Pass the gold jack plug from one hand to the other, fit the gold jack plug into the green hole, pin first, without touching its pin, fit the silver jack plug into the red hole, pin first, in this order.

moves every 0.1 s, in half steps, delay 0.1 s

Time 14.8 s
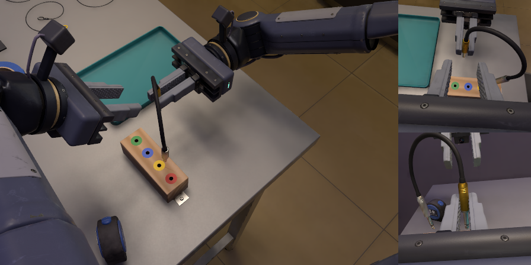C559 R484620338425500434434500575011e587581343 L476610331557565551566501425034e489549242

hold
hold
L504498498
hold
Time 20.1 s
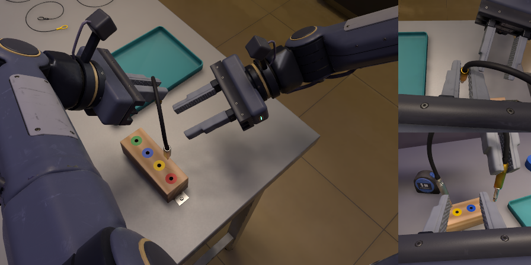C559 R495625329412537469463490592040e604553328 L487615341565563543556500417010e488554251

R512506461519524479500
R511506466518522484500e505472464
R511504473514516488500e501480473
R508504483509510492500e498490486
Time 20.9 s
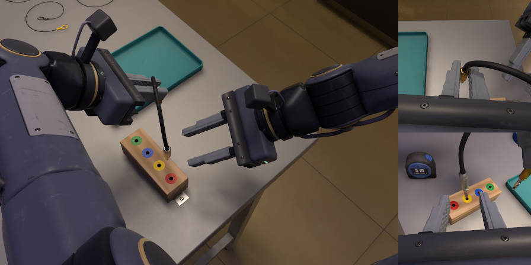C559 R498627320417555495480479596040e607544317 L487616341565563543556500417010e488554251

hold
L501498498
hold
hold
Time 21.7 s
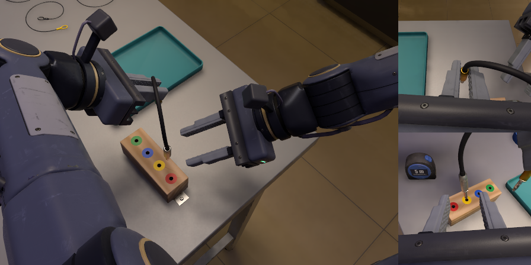C559 R497627320417555495480479596040e606544317 L487615341565563543556500417010e488554251

R460500489
R466500491
R481500495
R494498498
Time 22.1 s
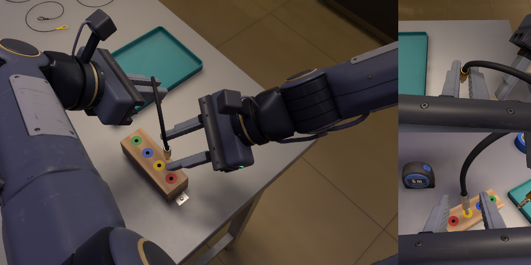C559 R489627318417556496480478595040e600546317 L487616341565563543556500417010e488554251

hold
hold
R503500500502500501460
hold
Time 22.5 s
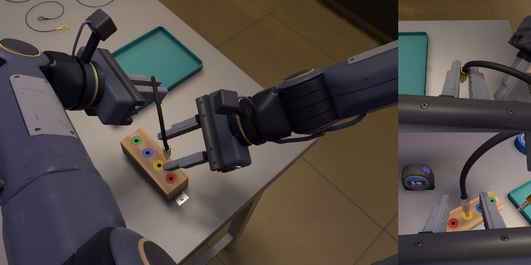C559 R489627318417556496480477595040e599546317 L487616341565563543556500417010e488554251

R502498497500500500500
R501498498
hold
hold
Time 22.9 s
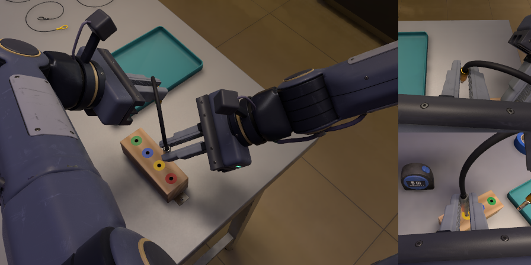C559 R489627318417556496480477595011e599546317 L487616341565563543556500417010e488554251

hold
R501498498499496502500e492496491 L500502497500496500500
R502500497496490499500e485492481 L494506495500492500500
R502504494492482497500 L486512492499484502500
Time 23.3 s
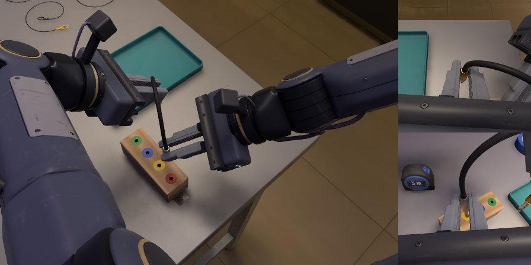C559 R488627318417555494479478595011e598545316 L487616341564563544557500418010e488553251

R505508491491474493500 L481518492499478502500
R506508492489472494500 L479522491499474502500
R506506492489472494500 L476524489498472503500
R505506494489470494500 L476524489498472503500
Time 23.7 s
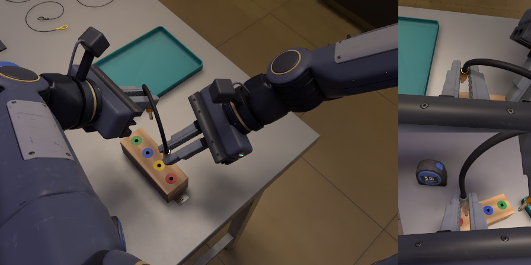C559 R489628317422557476461486591011e594545313 L482620339556564553569500428010e488551248

R503504492489470494500 L477522490499474502500
R505506494488472493500 L477524490499474502500
R506504492489474494500 L480524490498476503500
R506508495491476495500 L486526492499484502500
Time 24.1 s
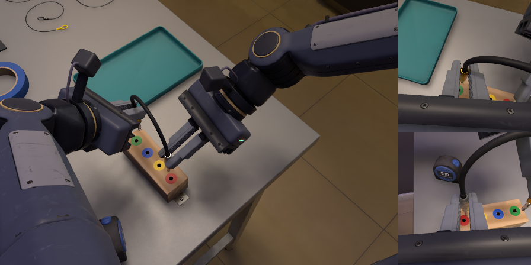C559 R490630315432558456443495582011e589549316 L477626337544565562582500442010e489549244

R505516496492480497500 L494526495499490502500
R504518498 L498522499
R502514497497496500500 L501514498
L502506497500500500500
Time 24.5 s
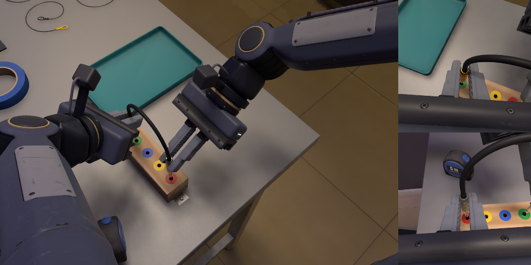C559 R490633315438557446434500575011e584553319 L475631337539566564585500448010e488549243

R501502498
hold
L503498500
hold
L503502500
L503504500
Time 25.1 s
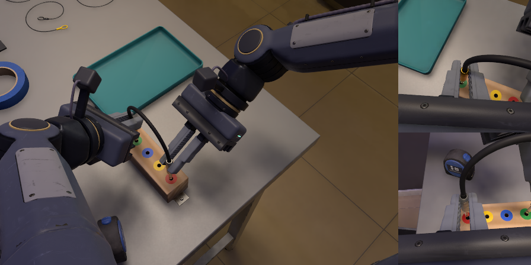C559 R490634315439557445434500575011e584554320 L475632336539566564585500448010e488550243

L503508500
L503508500
L503510500
R503498500 L501510498
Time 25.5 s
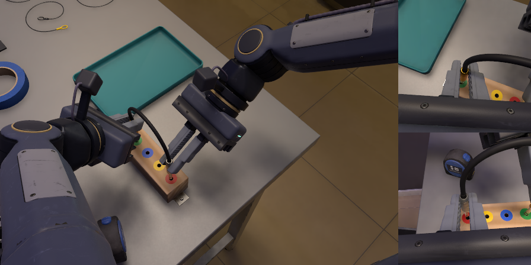C559 R490634315439557445434500575011e584554320 L476633337539566564585500448010e487550244

L501510498
L503510500
L503510500
L503512500
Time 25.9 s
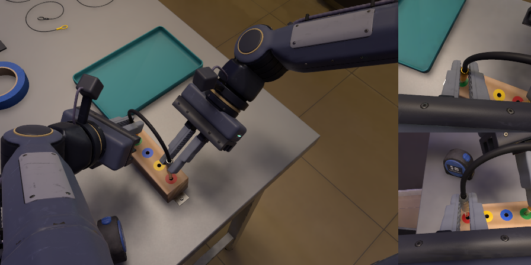C559 R490634315439557445434500575011e584554320 L475636337539566564585500448010e487551245

L504512498
L504510498
L503510500
L503510500
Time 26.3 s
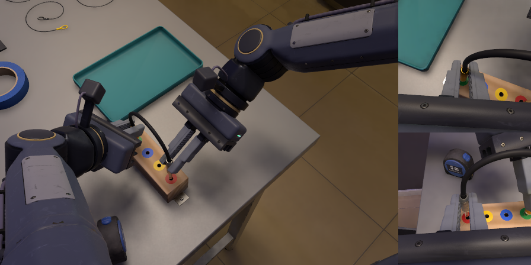C559 R490634315439557445434500575011e584554320 L475638337539566564585500448010e486552245

L503510500
L504510498
L502510497
L502512497
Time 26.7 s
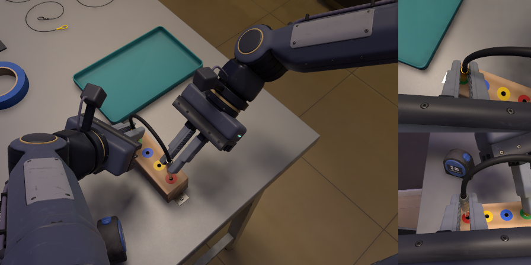C559 R490634315439557445434500575011e584554320 L475641337539566564585500448010e485553246

L503498500500500500500
hold
hold
hold
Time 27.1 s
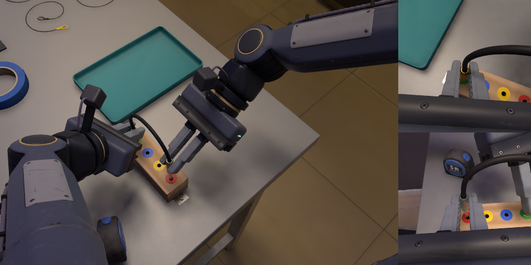C559 R490634315439557445434500575011e584554320 L475641337539566565585500448010e485553246

hold
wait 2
R503500500499500502500
R504504501498500503500
R504508501
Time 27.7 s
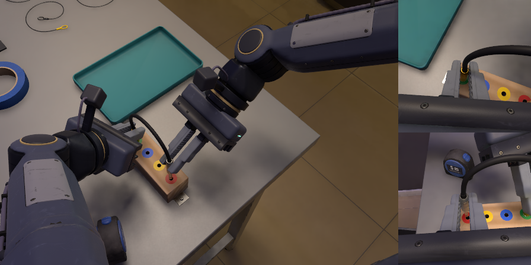C559 R490634315438556445434500575011e584554320 L475640337539566565585500448010e485553246

R504510501
R503510500
R503510500
R501512498
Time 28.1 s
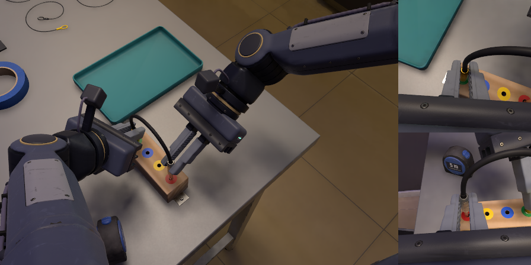C559 R491636315438556445434500575011e584555321 L475640337539566565585500448010e485553246

R502512497 L502498497500500500515
R502510497
R504510498
R504510498
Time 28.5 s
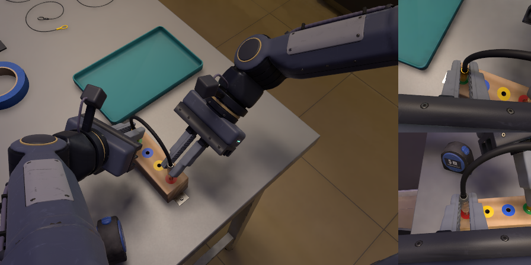C559 R490639315438556445434500575011e583557322 L475640337539566565586501448011e485553246

R502510497 L503498500
R502512497
R502512497
R504510498
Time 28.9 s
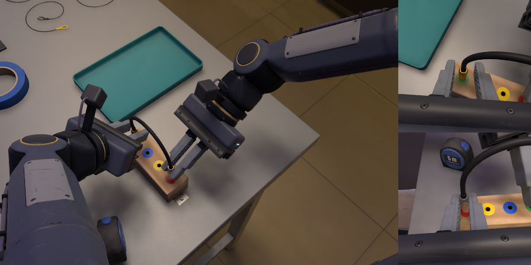C559 R490642315438556445434500575011e582558323 L476640337539566565585500448025e485553246

R504510498 L501498498
R502512497
R502512497
R503498500500500500500
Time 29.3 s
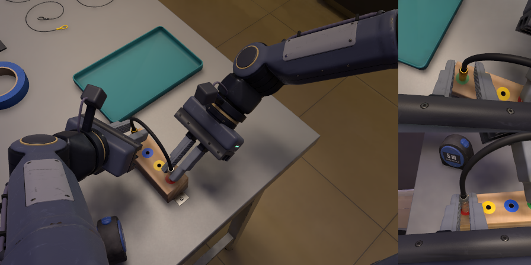C559 R490643315437555445434500575011e582559324 L476640337539566565585500448025e485553246

hold
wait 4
R504498498500500500515
hold
hold
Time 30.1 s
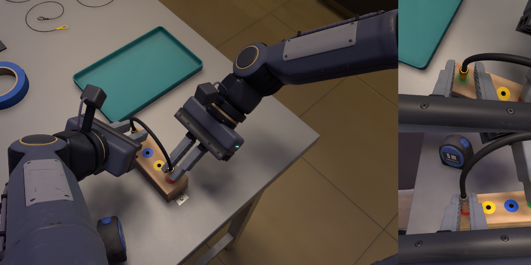C559 R490643315437555445434500575011e582559324 L475640337539566565585500448025e485553246

hold
hold
hold
hold
R505496504 L499494494
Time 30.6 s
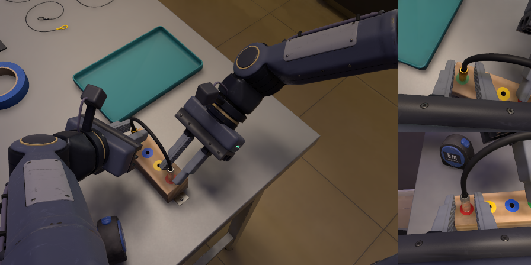C559 R491643315438555445434500575026e582559324 L475640337539566565585500448025e485553246

R511490509 L495486486
R522478517 L488474476
R532468525 L483462469
R539454531 L481448462
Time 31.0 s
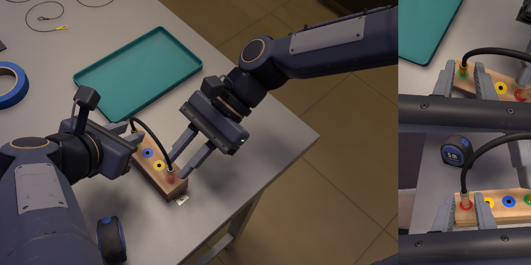C559 R493640318438555445434500575026e584558324 L473637333539566565586500448025e485552244

R540444533 L478440460
R534446529 L481442465
R525458520 L487456475
R514478508 L494476488
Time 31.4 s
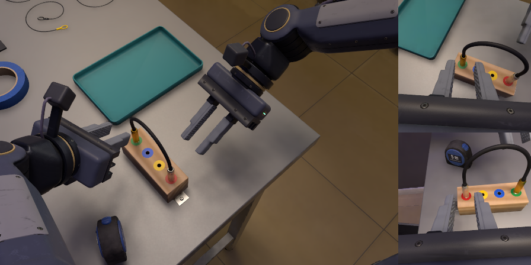C559 R501630324438555445434500575026e591552323 L469626326539566565586500448025e489547236

R506490502 L499490494
hold
hold
hold
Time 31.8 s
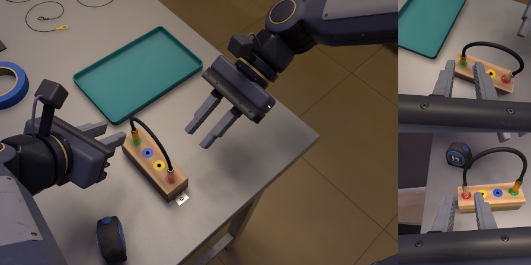C559 R502628325438555445434500575026e593551322 L469624325539566565585500448025e489546235

hold
hold
hold
hold
